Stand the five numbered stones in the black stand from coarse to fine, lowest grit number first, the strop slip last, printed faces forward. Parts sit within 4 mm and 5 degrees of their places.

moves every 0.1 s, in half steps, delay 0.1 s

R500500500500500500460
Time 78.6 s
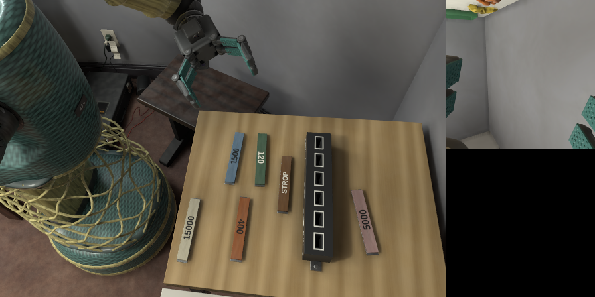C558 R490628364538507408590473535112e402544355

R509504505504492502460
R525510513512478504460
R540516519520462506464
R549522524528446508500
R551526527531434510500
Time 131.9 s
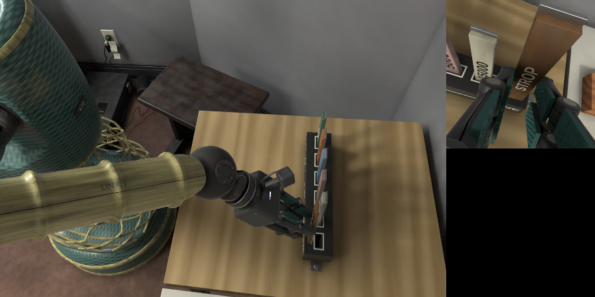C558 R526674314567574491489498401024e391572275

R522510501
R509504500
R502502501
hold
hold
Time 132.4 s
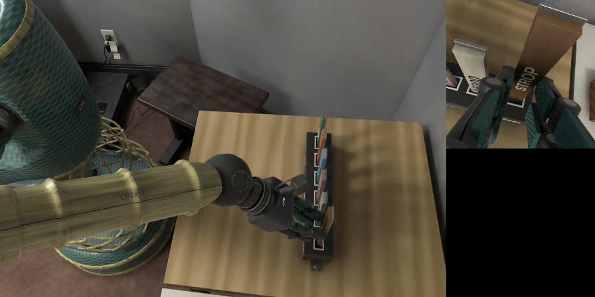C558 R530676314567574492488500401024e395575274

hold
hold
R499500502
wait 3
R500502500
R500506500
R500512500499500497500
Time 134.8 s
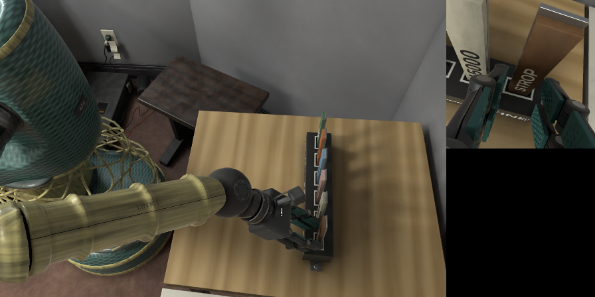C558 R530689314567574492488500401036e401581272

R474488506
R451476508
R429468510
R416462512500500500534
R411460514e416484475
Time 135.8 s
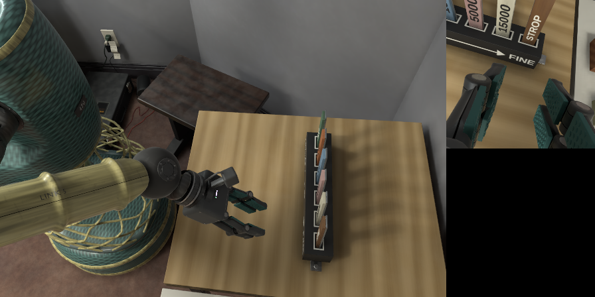C558 R500676318567573491488500401052e374575265

hold
hold
hold
hold
hold
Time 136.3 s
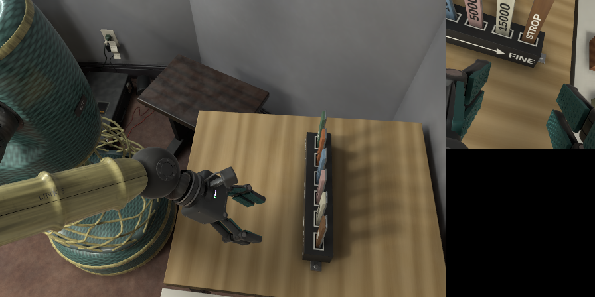C558 R500676318567574491488500401070e373575265

hold
hold
hold
hold
hold
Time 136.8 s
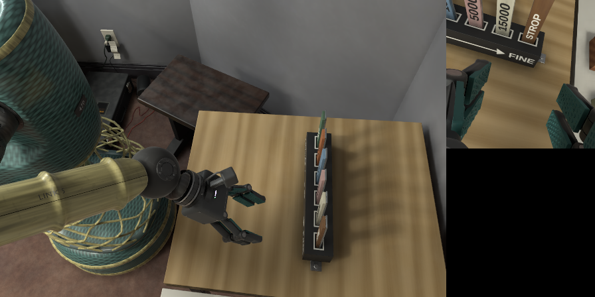C558 R500676318567574491488500401070e373575265

done
